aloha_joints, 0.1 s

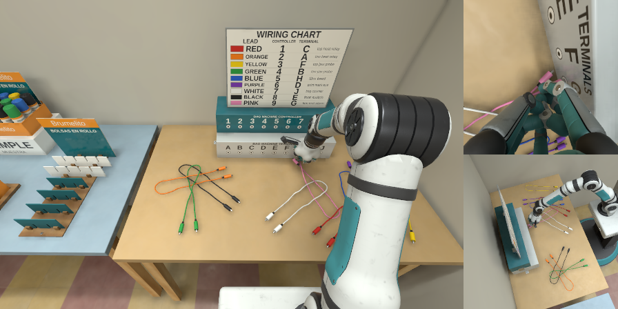R joints 12 30 102 6 32 56, 662 -110 884, 30 0 -95, 29 -95 9, 8, tips 0 23 108, 9 -5 146, 5 9 146, 2 -2 127, 21 10 84. Torso joints 608. Base. Head 0 45. Camera 23 186 1557, 71 0 -71, 0 -100 0
[0.205, 0.516, 1.777, 0.108, 0.554, 0.973, 0.05, 0.000, 0.023, 0.108, 0.009, -0.005, 0.146, 0.005, 0.009, 0.146, 0.002, -0.002, 0.127, 0.021, 0.010, 0.084, 0.608, 0.000, 0.000, 0.000, 0.001, 0.785]

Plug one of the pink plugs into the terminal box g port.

[0.207, 0.511, 1.787, 0.123, 0.525, 0.958, 0.11, 0.000, 0.028, 0.100, 0.009, 0.001, 0.145, 0.009, 0.003, 0.144, 0.007, -0.009, 0.117, 0.020, 0.007, 0.093, 0.608, 0.000, 0.000, 0.000, 0.001, 0.785]
